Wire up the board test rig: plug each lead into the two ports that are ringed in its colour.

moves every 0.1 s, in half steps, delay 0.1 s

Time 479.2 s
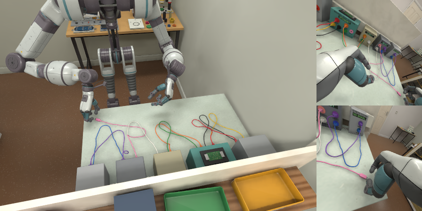C550 R410732418513599495468500405013t524535633i526581635m509555593e299679476 L500704429417547469457481588013t521466653i523418654m509446593e525705581

hold
hold
R508508496
R514518492
R516526491
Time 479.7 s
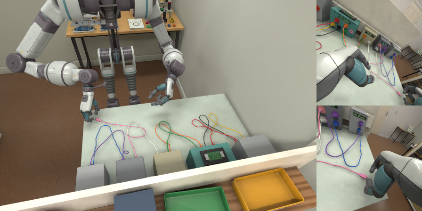C550 R411733417513599495468500405013t524535633i526581635m509555593e300679476 L500704429417547469457481588013t521466653i523418654m509446593e525705581

R511526493
R505524498
R500520500
R499512502
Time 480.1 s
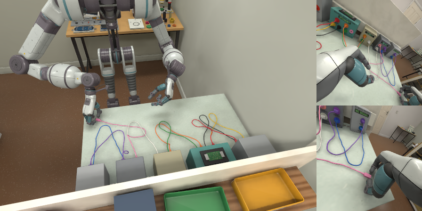C550 R413738416513599496467500405013t524535633i526581635m509555593e303682476 L500704429417547469457481588013t521466653i523418654m509446593e525705581

hold
hold
Rt500501500i500499500
Rt500504501i501496501
hold
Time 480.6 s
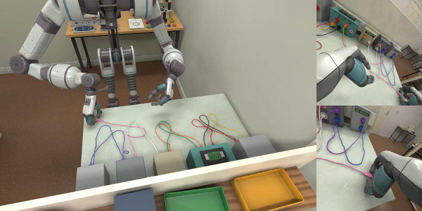C550 R413738416514599495468500405012t524536633i526581635m509555593e303682477 L500704429417547469457481588013t521466653i523418654m509446593e525705581

Ri501495501
Rt500502500i500495500
Ri500495500
Rt500502500i500495500
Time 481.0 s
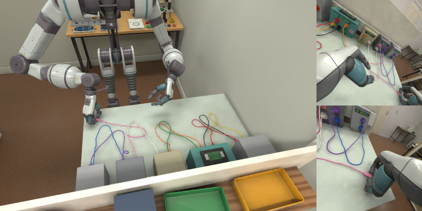C550 R413738416513599495468500405005t524540633i527575635m509555593e303682477 L500704429417547469457481588013t521466653i523418654m509446593e525705581

Rt500502500i501495500
Rt500498500i500499500
Rt500501499i500499499m499500499
Rt500504499i500497498m500499496
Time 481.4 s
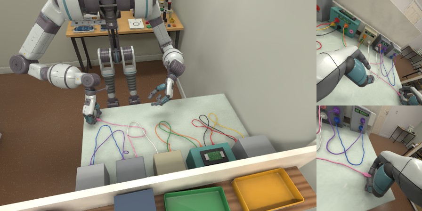C550 R413738416514599495468500405003t525540633i527572635m509555593e303682477 L500704429417547469457481588013t521466653i523418654m509446593e525705581

Rt501506498i501495497
Rm500500496
Rt500506498i501494498m500500496
Rm500500496
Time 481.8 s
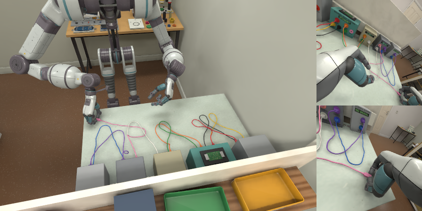C550 R413738416513599495468500405001t525542632i527571634m509554589e303682477 L500704429417547469457481588013t521466653i523418654m509446593e525705581

Rm500500496
Rm500500496
hold
R500494500t501506498m500500496
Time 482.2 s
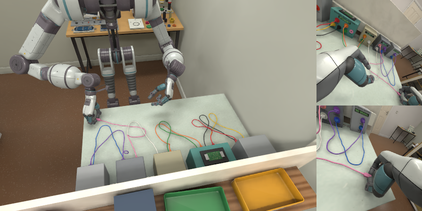C550 R413738416513599495468500405001t524542632i527571635m509554583e303682477 L500704429417547469457481588013t521466653i523418654m509446593e525705581

R502478501e499494487
R515462501500498500500i501493497m500501497
R533456502500496500500
R556458504502494501500
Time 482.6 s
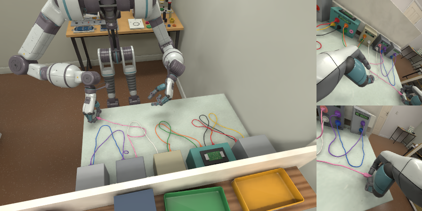C550 R414733416514599495468500405001t524542632i527571635m509555580e303682475 L500704429417547469457481588013t521466653i523418654m509446593e525705581

R575464505502492501500
R588470505500490500500e576540462
R590476504500488500500e579536461
R590478506500488500500e582532462
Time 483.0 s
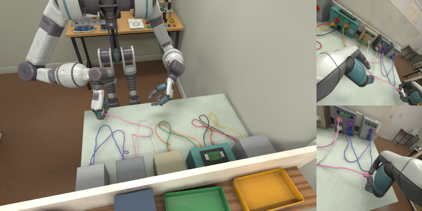C550 R430726417514599496474500403001t524542632i527571635m509555579e315689469 L500704429417547469456481588013t521466653i523418654m509446593e525705581

R590478506500488500500e585532466
R592478506500488500500e585528466
R592478506500488500500e587524466
R592478506500488500500e587520466
